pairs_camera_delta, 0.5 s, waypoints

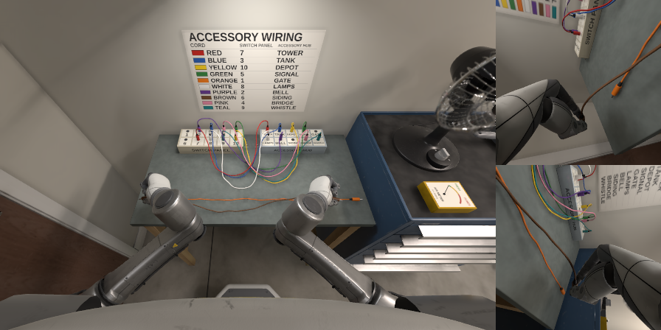R 277 107 683, 74 38 56, 5 -86 51, 1, tips 16 38 135, 17 61 136, 7 49 68, -12 47 60. L -323 102 680, -73 41 54, 10 85 -52, 0, tips 17 -39 135, 18 -62 137, 7 -49 68, -11 -46 60. Base. Head 0 54. Camera 703, 0 -58 -81

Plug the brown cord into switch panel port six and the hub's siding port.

R: position x=-39 y=-67 z=-39 rotation rx=+7.2 ry=-9.5 rz=+17.2 grip=-1 thumb thumb_x=+1 thumb_y=+17 thumb_z=-5 index index_x=+3 index_y=-16 index_z=-6 middle middle_x=+0 middle_y=+0 middle_z=+0 ring ring_x=+0 ring_y=+0 ring_z=+0 | L: position x=+15 y=-74 z=-31 rotation rx=+7.9 ry=+9.6 rz=-16.6 grip=-1 thumb thumb_x=+3 thumb_y=-19 thumb_z=-7 index index_x=+3 index_y=+20 index_z=-8 middle middle_x=+0 middle_y=+0 middle_z=+0 ring ring_x=+0 ring_y=+0 ring_z=+0 | base forward=+0 left=+0 turn_left=+0.0 | head pan=+0.2 tilt=+0.0
